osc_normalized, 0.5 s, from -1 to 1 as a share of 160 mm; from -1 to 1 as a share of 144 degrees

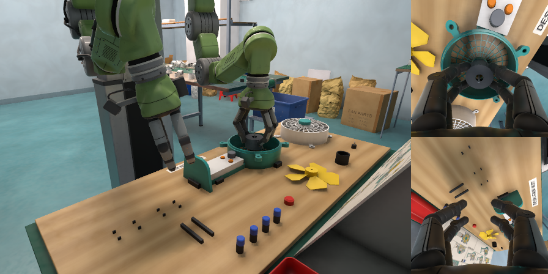R 483 -219 142, 13 22 -97, -87 49 0, 43, tips 18 -30 147, 18 29 146, -18 29 146, -18 -30 146. L 427 88 72, 0 0 -100, -96 -27 0, 31, tips 19 23 146, 18 -24 146, -18 -24 146, -18 24 146. Base. Camera 853 -475 351, -70 61 -37, 67 75 -2

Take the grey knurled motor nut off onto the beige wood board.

[0.000, 0.000, 0.000, 0.000, 0.000, 0.000, 0.31, 0.000, 0.000, 0.000, 0.000, 0.000, 0.000, 0.000, 0.000, 0.000, 0.000, 0.000, 0.000, 0.009, 0.009, 0.277, 0.000, 0.003, -0.033, 0.76, 0.000, 0.000, 0.000, 0.000, 0.000, 0.000, 0.000, 0.000, 0.000, 0.000, 0.000, 0.000, 0.000, 0.000, 0.000]
